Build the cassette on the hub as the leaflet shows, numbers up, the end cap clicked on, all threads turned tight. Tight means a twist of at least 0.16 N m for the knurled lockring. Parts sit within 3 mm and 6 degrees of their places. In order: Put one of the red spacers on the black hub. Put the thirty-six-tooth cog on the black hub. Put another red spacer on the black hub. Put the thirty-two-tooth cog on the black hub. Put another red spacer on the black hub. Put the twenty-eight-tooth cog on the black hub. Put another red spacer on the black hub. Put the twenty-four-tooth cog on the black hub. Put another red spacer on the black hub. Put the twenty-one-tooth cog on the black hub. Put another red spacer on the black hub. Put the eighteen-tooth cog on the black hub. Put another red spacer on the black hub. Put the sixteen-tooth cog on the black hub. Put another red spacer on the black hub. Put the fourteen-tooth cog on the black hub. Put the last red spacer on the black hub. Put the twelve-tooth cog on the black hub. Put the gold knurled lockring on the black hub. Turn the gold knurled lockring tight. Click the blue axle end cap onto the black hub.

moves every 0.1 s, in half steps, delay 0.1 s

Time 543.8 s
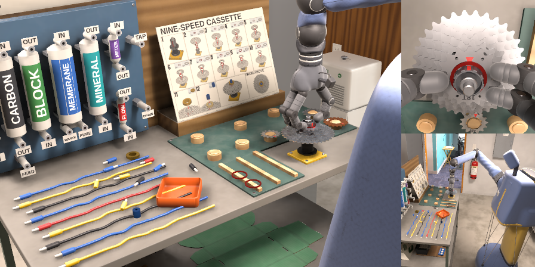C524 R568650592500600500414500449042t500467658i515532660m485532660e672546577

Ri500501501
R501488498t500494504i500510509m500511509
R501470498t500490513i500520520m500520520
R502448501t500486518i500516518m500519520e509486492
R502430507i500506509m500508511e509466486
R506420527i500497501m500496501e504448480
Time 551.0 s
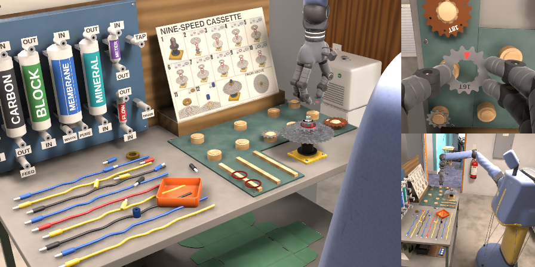C524 R581646645499600501414500448039t500467677i515529679m485530679e667547579

R473452396498496499500e513460481
R474458394e510462482
R474464394496498499500e507470485
R472470392e506476487
R471476391498498499500e505482491
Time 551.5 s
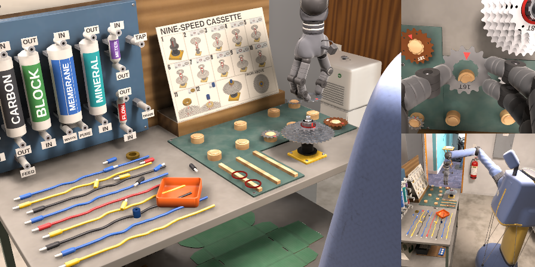C524 R574635619500600501416501446039t500468677i515529679m485530679e672538574

R472486394e501490496
R475500403496498501500e498496499
R481520424496498501500
R488534452
R494536475
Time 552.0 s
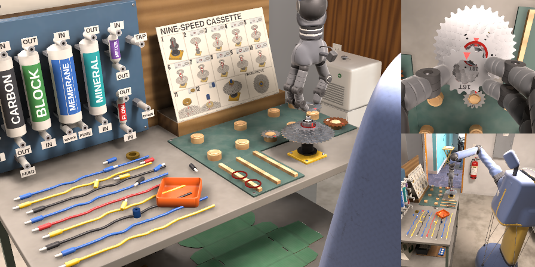C524 R568634594500600501417501445039t500468677i515529679m485529679e672534572

R499528491
R499514497
R499506497
R499500496
hold
